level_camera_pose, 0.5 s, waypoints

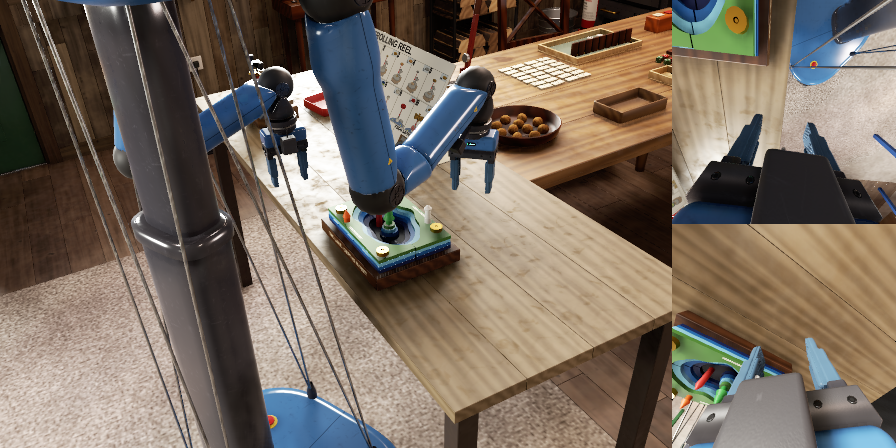R 235 707 1212, 0 100 0, 93 0 -36, 60. L -166 707 1307, 1 100 1, -93 1 -36, 60. Base. Camera 830, -4 54 84, 100 8 0
R559677553500600500593500464060 L458677577501600501407501464060 B500500500

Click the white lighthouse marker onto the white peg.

done
